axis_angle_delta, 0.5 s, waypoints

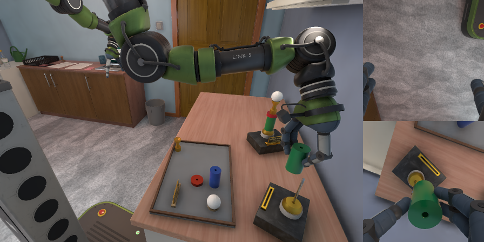R 201 -710 235, 2 1 -100, 78 63 2, 29, tips 0 -24 145, 12 22 147, -12 23 147. L 632 291 223, 0 0 -100, -100 0 0, 126, tips 0 75 145, 12 -74 147, -12 -74 147. Base. Camera -232 -612 535, 77 39 -50, 44 -90 -2

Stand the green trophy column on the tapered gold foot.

right position: -1.0 -2.8 -0.5; rotation: -0.43 0.01 0.90 1.0; gripper: 1.4; thumb: 0.0 1.0 -0.3; index: 0.0 -0.8 -0.2; middle: 0.0 -0.8 -0.2
left position: 0.0 0.0 0.0; rotation: -0.32 -0.95 -0.03 0.1
base: 0.0 0.0 0.0
